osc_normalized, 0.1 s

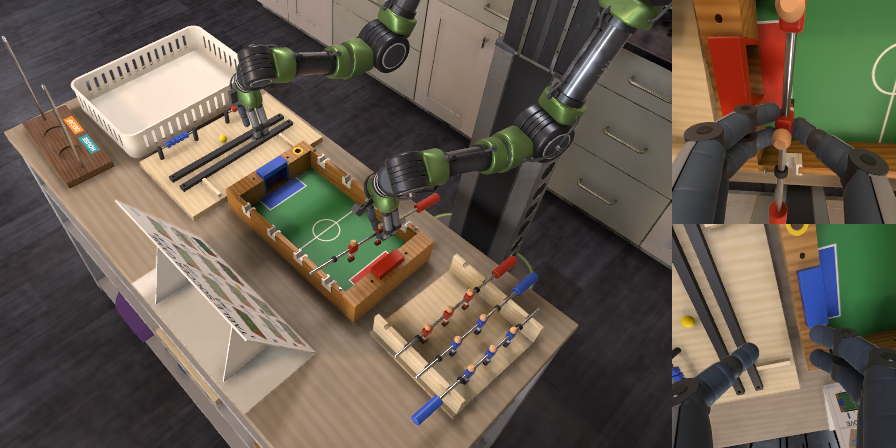R 566 -387 1056, 0 3 -100, 13 99 3, 43, tips 0 -30 145, 12 30 146, -12 29 147. L 523 28 993, 3 9 -100, -11 -99 -9, 8, tips 0 13 144, 12 -12 146, -12 -12 146. Base. Camera 1171 553 2056, -43 -45 -78, -73 68 1

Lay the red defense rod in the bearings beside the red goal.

[0.000, 0.000, 0.000, 0.000, 0.000, 0.000, 0.32, 0.000, 0.000, 0.000, 0.000, 0.000, 0.000, 0.000, 0.000, 0.000, -0.004, -0.004, -0.036, -0.003, -0.008, 0.015, 1.00, 0.000, 0.000, 0.000, 0.000, 0.000, 0.000, 0.000, 0.000, 0.000, 0.000, 0.000, 0.000]
